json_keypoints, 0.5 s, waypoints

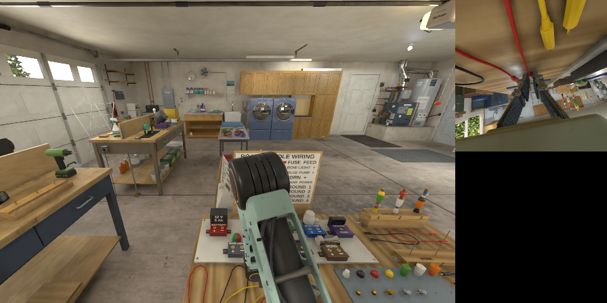R 393 -162 22, 12 -78 -61, 99 16 0, 10. Base. Camera 13 136 684, 94 1 -34, 1 -100 0
{"arm": {"points": [378.2, -68.2, 95.6, 378.1, -164.1, 21.9, 407.9, -159.3, 21.8]}, "base": [0.0, 0.0, 0.000]}

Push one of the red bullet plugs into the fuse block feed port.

{"arm": {"points": [387.5, -74.5, 139.1, 383.0, -162.4, 56.9, 403.0, -161.0, 56.8]}}
